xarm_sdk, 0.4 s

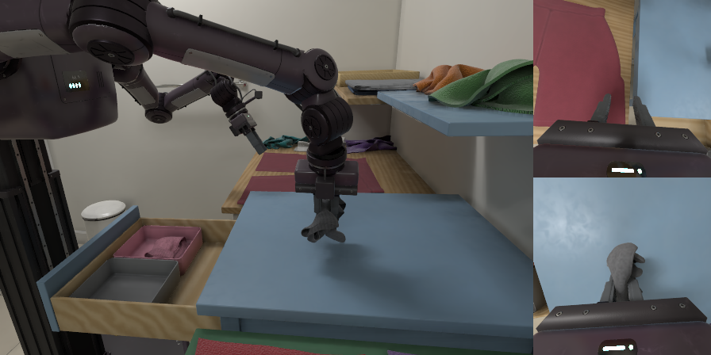R 648 -66 217, 3 24 -97, 99 -10 1, 17. L 459 316 259, 54 -12 -83, 0 -99 14, 40. Base. Camera 621 -658 510, -14 93 -33, 99 14 -4
right.set_servo_cartesian([648.4, -66.2, 217.0, 179.6, -13.7, 84.1])
right.set_gripper_position(132)
left.set_servo_cartesian([458.9, 316.3, 258.6, 170.7, -32.5, 4.9])
left.set_gripper_position(306)
base.move(0.0, 0.0, 0.0)

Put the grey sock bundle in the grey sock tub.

right.set_servo_cartesian([566.9, -71.0, 226.0, 179.9, -12.8, 84.7])
right.set_gripper_position(96)
left.set_servo_cartesian([458.6, 315.9, 258.8, 170.8, -32.5, 4.9])
